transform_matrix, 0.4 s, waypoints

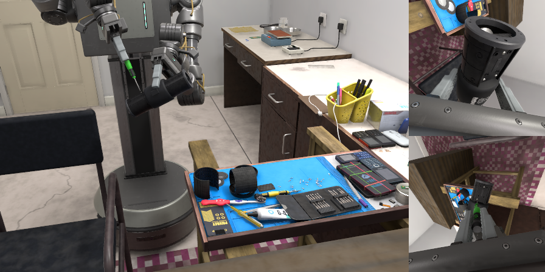R 509 -5 327, 47 29 -83, -85 -11 -52, 16. L 570 98 235, 72 -25 -64, 50 -46 74, 69. Camera 1620 47 611, -88 15 -46, 18 98 -3
right matrix: 0.244 -0.849 0.469 0.509 -0.951 -0.114 0.288 -0.005 -0.191 -0.517 -0.835 0.327; gripper: 0.016
left matrix: 0.481 0.498 0.722 0.570 0.853 -0.458 -0.252 0.098 0.205 0.736 -0.645 0.235; gripper: 0.069

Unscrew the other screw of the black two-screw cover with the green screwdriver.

right matrix: -0.560 -0.702 0.440 0.507 -0.648 0.702 0.295 -0.004 -0.516 -0.120 -0.848 0.326; gripper: 0.000
left matrix: 0.480 0.497 0.723 0.570 0.853 -0.457 -0.252 0.098 0.205 0.738 -0.643 0.236; gripper: 0.050
